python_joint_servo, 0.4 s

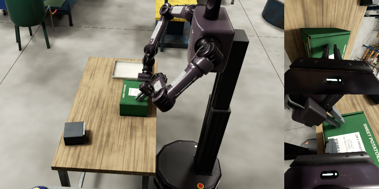R joints 64 52 -116 103 -12 7 -137, 370 -67 116, 7 71 -70, 100 -9 1, 0. L joints 47 26 -102 104 -14 -76 24, 406 6 119, 62 0 -79, 79 0 62, 14. Torso joints 903. Base. Camera 354 1398 1332, 2 -76 -65, -100 -5 3
right.servo_j([1.109, 0.915, -2.026, 1.796, -0.216, 0.120, -2.383])
right.gripper.move(0.000)
left.servo_j([0.820, 0.461, -1.776, 1.813, -0.243, -1.323, 0.416])
left.gripper.move(0.014)
torso.move(0.903)
base.move(0.000, 0.000, 0.000)

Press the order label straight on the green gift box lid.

right.servo_j([1.154, 0.842, -1.985, 1.623, -0.290, 0.249, -2.345])
left.servo_j([0.820, 0.455, -1.783, 1.788, -0.238, -1.304, 0.418])
left.gripper.move(0.016)
base.move(0.000, 0.000, -0.001)
